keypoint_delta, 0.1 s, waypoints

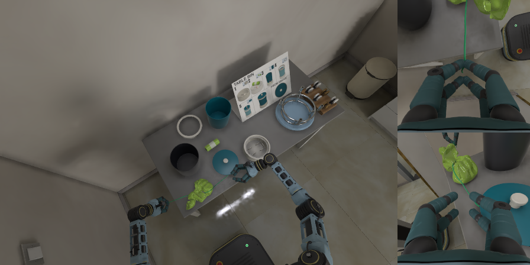R 101 1241 253, -86 41 -30, -23 22 95, 19, tips 18 -18 131, 19 18 131, -19 18 131, -19 -18 131. L -303 1229 102, 35 90 26, 36 13 -92, 0, tips 18 5 131, 19 -4 132, -19 -5 131, -19 4 132. Base. Camera 1313, -8 91 40, 100 9 0

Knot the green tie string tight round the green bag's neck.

R474483498525539499523533490t500500500i500500500m500500500r500500500 L500500501500500498500500498t500471480i500540466m500538468r500460466 B499500500
